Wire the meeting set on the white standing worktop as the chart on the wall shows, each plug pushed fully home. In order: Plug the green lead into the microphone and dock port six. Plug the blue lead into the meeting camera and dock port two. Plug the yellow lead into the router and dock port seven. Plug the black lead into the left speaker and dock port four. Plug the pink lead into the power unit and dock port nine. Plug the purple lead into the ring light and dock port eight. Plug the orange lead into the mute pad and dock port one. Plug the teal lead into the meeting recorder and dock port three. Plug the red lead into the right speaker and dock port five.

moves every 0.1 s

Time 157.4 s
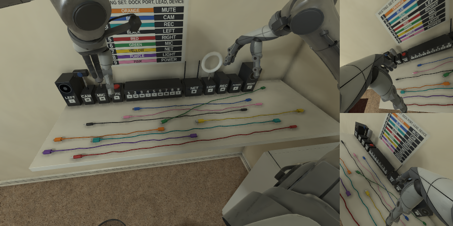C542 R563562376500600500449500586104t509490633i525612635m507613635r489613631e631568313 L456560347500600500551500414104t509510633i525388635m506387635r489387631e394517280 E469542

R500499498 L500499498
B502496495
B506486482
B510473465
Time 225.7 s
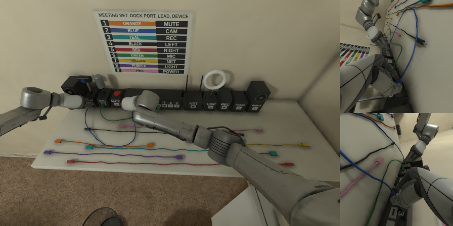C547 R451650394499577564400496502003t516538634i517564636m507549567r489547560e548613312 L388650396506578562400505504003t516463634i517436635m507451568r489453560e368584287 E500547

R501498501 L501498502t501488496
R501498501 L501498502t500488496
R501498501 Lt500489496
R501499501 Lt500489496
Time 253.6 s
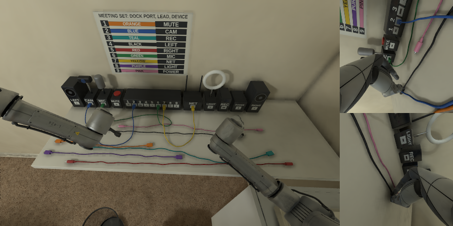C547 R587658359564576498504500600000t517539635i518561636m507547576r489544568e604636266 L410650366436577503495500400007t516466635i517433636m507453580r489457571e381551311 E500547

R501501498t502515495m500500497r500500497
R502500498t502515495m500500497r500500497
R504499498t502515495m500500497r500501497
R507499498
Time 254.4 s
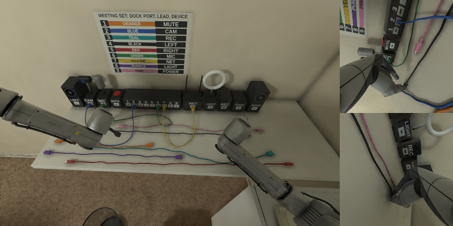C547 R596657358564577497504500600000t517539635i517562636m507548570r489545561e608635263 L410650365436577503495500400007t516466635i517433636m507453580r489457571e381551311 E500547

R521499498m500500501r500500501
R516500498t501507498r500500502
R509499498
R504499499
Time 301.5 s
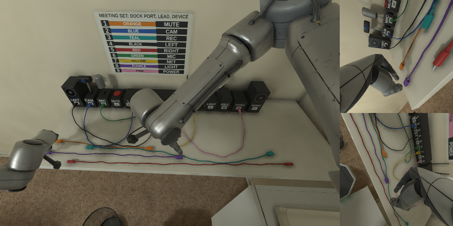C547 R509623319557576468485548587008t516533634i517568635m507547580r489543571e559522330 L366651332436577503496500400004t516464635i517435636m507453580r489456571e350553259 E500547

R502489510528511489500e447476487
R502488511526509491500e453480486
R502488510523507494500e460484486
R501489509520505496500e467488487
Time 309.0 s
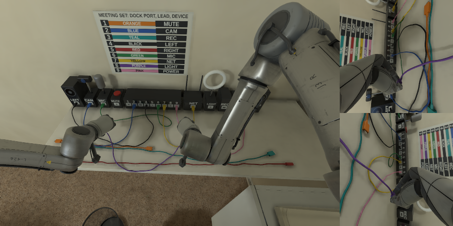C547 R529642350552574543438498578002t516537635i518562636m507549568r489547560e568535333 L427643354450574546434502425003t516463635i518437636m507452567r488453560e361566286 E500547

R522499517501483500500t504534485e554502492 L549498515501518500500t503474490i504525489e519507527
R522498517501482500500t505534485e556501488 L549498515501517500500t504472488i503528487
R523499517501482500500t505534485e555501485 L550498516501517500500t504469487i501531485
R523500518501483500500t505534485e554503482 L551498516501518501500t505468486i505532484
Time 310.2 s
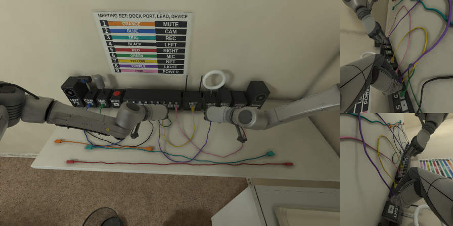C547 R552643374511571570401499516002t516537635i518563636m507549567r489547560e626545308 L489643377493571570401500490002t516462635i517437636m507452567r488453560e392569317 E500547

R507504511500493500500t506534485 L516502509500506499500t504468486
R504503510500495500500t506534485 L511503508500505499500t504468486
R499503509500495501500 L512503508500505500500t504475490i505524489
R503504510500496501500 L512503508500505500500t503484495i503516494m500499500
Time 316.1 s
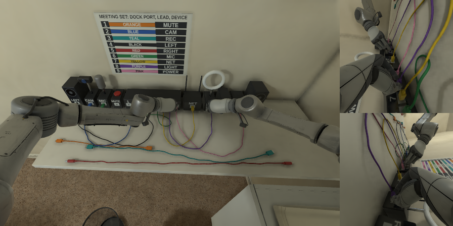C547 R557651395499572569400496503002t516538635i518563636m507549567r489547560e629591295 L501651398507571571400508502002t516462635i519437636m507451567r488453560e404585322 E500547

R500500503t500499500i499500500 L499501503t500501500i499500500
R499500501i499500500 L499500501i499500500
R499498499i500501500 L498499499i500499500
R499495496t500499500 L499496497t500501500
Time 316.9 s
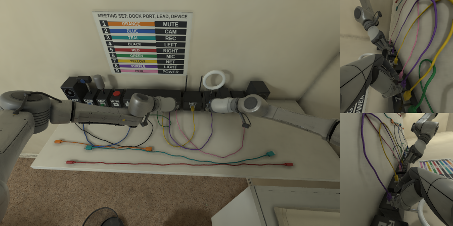C547 R557645389500572570400496504012t515531635i516570636m507548571r489546564e633584292 L500645391506570571400508501010t516467634i517432635m507451567r488453560e401580319 E500547

R490474475500504500500m500499505r500499506 L489475475500497500500i499500500m500503508r501503507e485474500
R480476474499503502500i500499500r500499505e499433522 L485478477499496500500i499501500m499501508r501502508e484476498
R479484480499503502500m500500502r500498504 L483487485499495500500t500499500m499501508r500501507e487486496
R488494489499507500500m500500502e479446529 L483495491499494500500m499500505e495496498
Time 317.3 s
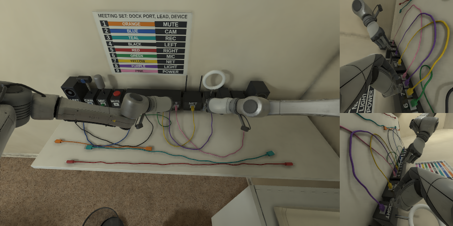C547 R551637381502572570401493509010t515532634i516570635m507547575r489544570e634558299 L494638384501571571400508494008t516467634i517432635m507453576r489456569e394571318 E500547

R493498493499508499500m500500502e478458525 L484497493500494500500m500501504r500501503
R494498493499507498500m500500502r500500501e480470520 L484497493500495500500m500500502
R490497491499506499500m499500502e483480516 L484496492499495500500m500500502
R484497489499508500500m499500502 L478497491499493500500
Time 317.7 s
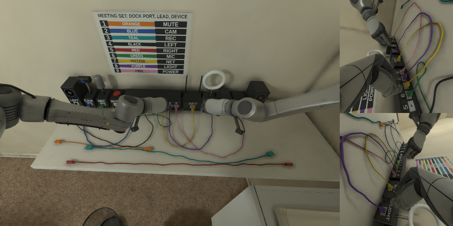C547 R548637378510573568402495520010t515532634i516570635m507547577r489543571e626544307 L488637381496572570401508486007t516466634i517432635m507453580r489457571e389569315 E500547

R475498486499513500500m500500502e469489525 L465498488499488500500
R468497484500517499500m500500503e466497527 L454498486499484500500
R465498482500519499500e467508526 L449498485499482500500
R464498481499519499500e463509527 L449499485499482500500
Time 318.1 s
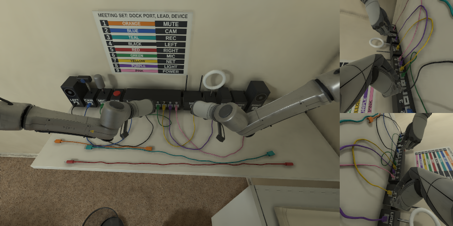C547 R537636372525574562410495543010t515532634i516570635m507546580r489543571e615542317 L469636375481573566407508465007t516466634i517432635m507454580r489457571e379568308 E500547

R465499481499519500500e456510528 L450499485499483501500
R465498482500518500500e451510527 L451499485498483501500
R465498482500518500500e448513524 L450499486498482501500
R464498482499519500500e446513522 L450499486498482500500
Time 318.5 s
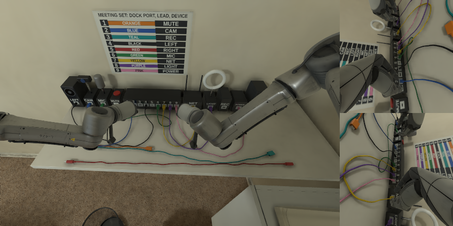C547 R525635365539575554422496562010t515532634i516570635m507546580r489543571e597545327 L450636370468574559416507446007t516466634i517432635m507454580r489457571e369566298 E500547

R464499483499519500500e447516519 L450499485499482500500
R463498483500518500500e445516516 L450498486499482501500
R464499482500518500500 L451500485498482501500
R465498483500519501500e443511509 L451499486498482501500
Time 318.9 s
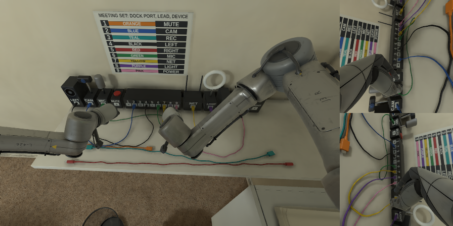C547 R510636357553575539443497582010t515532634i516570635m507546580r489543571e576552333 L426636363453576546435505424007t516466634i517432635m507454580r489457571e362563288 E500547

R466499483500519501500e445511505 L451499486499482501500e487489480
R465499483500518501500e449515501 L450499487499483501500e489487482
R465498483499519501500e447511498 L450498487499483500500
R466500483499519501500e443499496 L451501486498482500500
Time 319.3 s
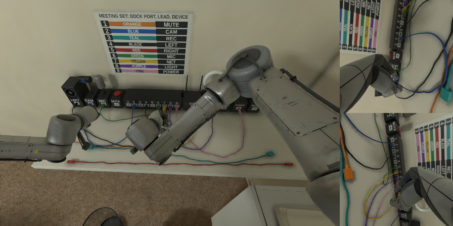C547 R497637350561576523468498595010t515532634i516570635m507546580r489543571e554558334 L405637357444576532455504411007t516466634i517432635m507454580r489457571e356558278 E500547

R466499484499518501500e442490493 L451499486498482501500
R467500483499518500500e442489489 L451500486498483501500
R467497484499518500500 L450497487499483501500
R469503483499518501500 L452503486499483500500
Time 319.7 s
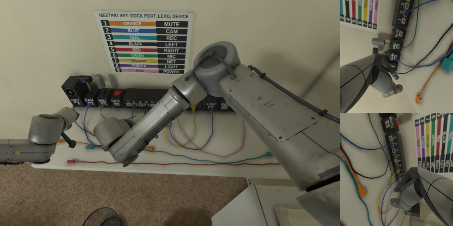C547 R484636343565576505493499600010t515532634i516570635m507546580r489543571e532553330 L384636351438577515479502402007t516466634i517432635m507454580r489457571e353552270 E500547

R471510484499517501500e459512484 L455510487498484500500
R476517487500514501500e464520484 L464516490499487501500
R484522492500509501500 L477522493499491501500
R494523496500504501500 L491523497
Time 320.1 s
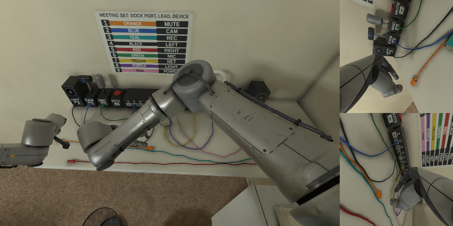C547 R475642339564576493510500599010t515532634i516570635m507546580r489543571e520561325 L371643348436577504494500400007t516466634i517432635m507454580r489457571e352553267 E500547

R500519499e496520495 L499518499
R502514498e500518497 L502513499
R502509498500500500500 L502509498
R501505498 L501505498
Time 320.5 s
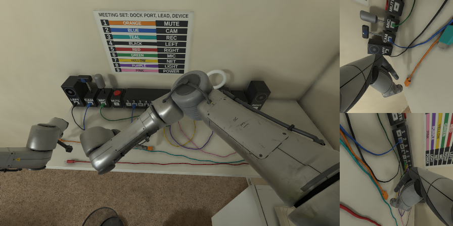C547 R474649338564577493511500599010t515532634i516570635m507546580r489543571e519568323 L370649347436577503495500400007t516466634i517432635m507454580r489457571e352557268 E500547

hold
L501500499
hold
hold
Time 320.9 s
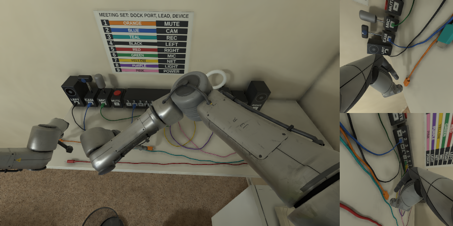C547 R475649338564577493511500599010t515532634i516570635m507546580r489543571e519568323 L370650347436577503495500400007t516466634i517432635m507454580r489457571e353558268 E500547

hold
R501499499
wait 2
R503500499 L502498499
hold
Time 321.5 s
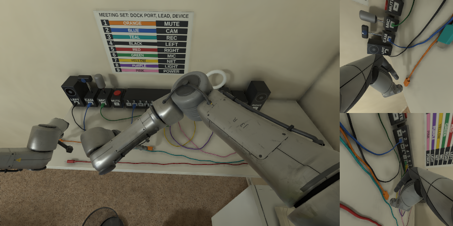C547 R475650338564577493511500599010t515532634i516570635m507546580r489543571e519568323 L370650347436577503495500400007t516466634i517432635m507454580r489457571e353558268 E500547

hold
L502499499
R501499499
Rt500501500i500499500
R506503499t500504500i500495500e504508500
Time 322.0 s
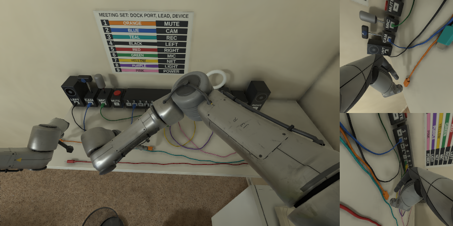C547 R475650338564577493511500599010t515532634i517569635m507546580r489543571e519568323 L371650347436577503495500400007t516466634i517432635m507454580r489457571e353558268 E500547

R511507498500499500500t501505500e513515502
R511508498i501495500e511516501
R506507499t500505499i501494499m500501500
R502506499t500499500i500499500
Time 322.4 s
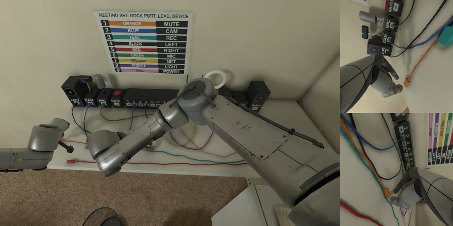C547 R478653338564577493510500599002t516537634i517563635m507547580r489543571e523574324 L371650347436577503495500400007t516466634i517432635m507454580r489457571e352558268 E500547

R500506499t500501500i500498500 L500499499
R500505499t500507498i501493498m500500498r500500498
R501505499t500501500i500501500m500499500r501500500
R502504498
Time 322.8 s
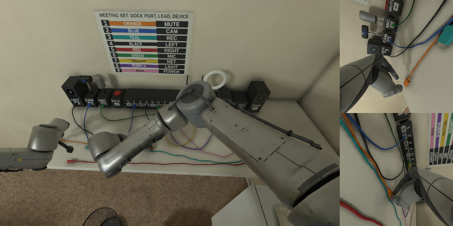C547 R478656338564576493510500599000t517541633i518558634m507547579r489543570e523575323 L371650348436577503495500400007t516466634i517432635m507454580r489457571e353558268 E500547

R502503498m500500501r500500501
R502502502t499497501i499506502
R503502506i499506502e503507499
R503502509i499507502e505510499
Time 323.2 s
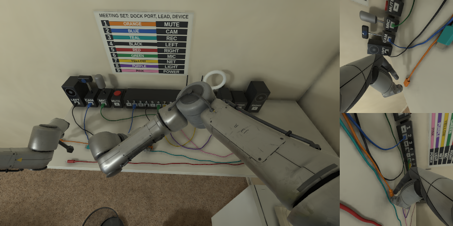C547 R478656340564576493510500599002t516537634i517563636m507547580r489543571e523577324 L371650348436577503495500400007t516466634i517432635m507454580r489457571e353558269 E500547

R503501509e505509499
R503500509e502506499
R503499508e501502500
R502499505t501502500i500499500
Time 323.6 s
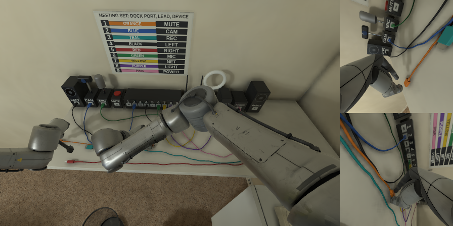C547 R478657343564576493511500599005t516536635i517567636m507547580r489543571e525579323 L371650348436577503495500400007t516466634i517432635m507454580r489457571e353558268 E500547

hold
Rt501503500i500498500
Ri500497499
hold
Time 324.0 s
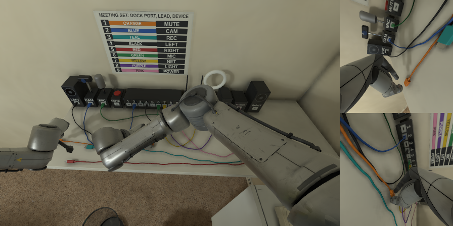C547 R479657344564576493510500599004t516536635i517566637m507547580r489543571e525579323 L371650348436577503495500400007t516466634i517432635m507454580r489457571e353558268 E500547

R501496499t500499499i500501498
R501492499t500496499i500504499
R497488499i499505499
R493486499i499503501
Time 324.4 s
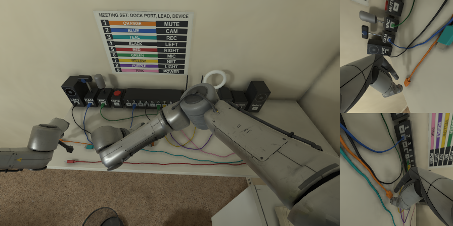C547 R478655344564577493510500599007t516534634i517567635m507547580r489543571e525577324 L371650348436577503495500400007t516466634i517432635m507454580r489457571e353558268 E500547

R492487499t500498500
R495489499
R498493499
hold
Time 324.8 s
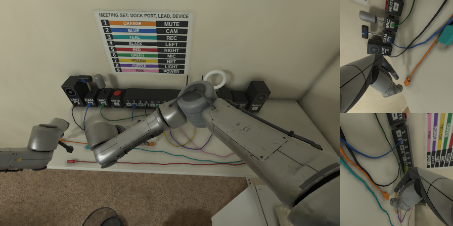C547 R475650344564577493510500599010t515532634i516569636m507547580r489543571e523575324 L371650348436577503495500400007t516466634i517432635m507454580r489457571e353558268 E500547

hold
hold
hold
R502502497501494500500 Lt500502500i500498500
R503505495501488500500 L501500499
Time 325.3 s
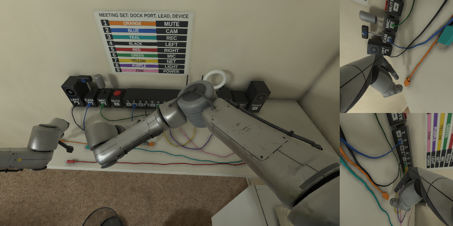C547 R475650344564577494510500600010t515532634i516569636m507547580r489543571e523575324 L371650348436577503495500400007t516466634i517432635m507454580r489457571e353558268 E500547

R504507495500486501500 L503504499
R504507495500487501500e509503503 L505509499501501500500
R502510497500492500500e508512499 L504513499
R501513498500497500500e502516496 L502514499500501500500
